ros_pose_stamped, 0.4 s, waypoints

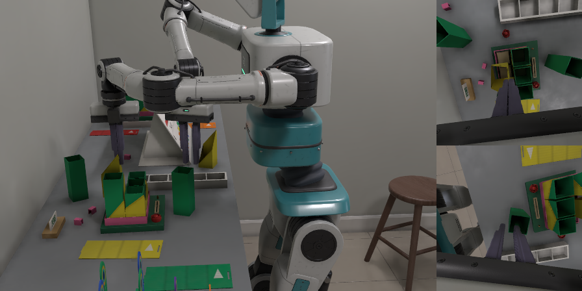R 303 4 170, 0 0 -100, 94 -35 0, 20. L 507 11 178, 0 0 -100, -100 -2 0, 0. Base. Camera 294 1431 719, -5 -94 -34, -100 6 -2
right_pose: {position: {x: 0.3028, y: 0.0042, z: 0.1695}, orientation: {x: -0.822, y: -0.570, z: 0.001, w: 0.001}}
right_gripper: {position: 0.0203}
left_pose: {position: {x: 0.5066, y: 0.0107, z: 0.1785}, orientation: {x: -0.715, y: 0.699, z: 0.001, w: 0.001}}
left_gripper: {position: 0.0002}
base: {forward: 0.0000, left: 0.0000, turn_left: 0.000}

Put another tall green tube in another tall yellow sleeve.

right_pose: {position: {x: 0.3028, y: 0.0045, z: 0.1513}, orientation: {x: -0.822, y: -0.570, z: 0.001, w: 0.001}}
left_pose: {position: {x: 0.4964, y: 0.0217, z: 0.1675}, orientation: {x: -0.715, y: 0.699, z: 0.001, w: 0.000}}
base: {forward: -0.0001, left: 0.0000, turn_left: 0.000}
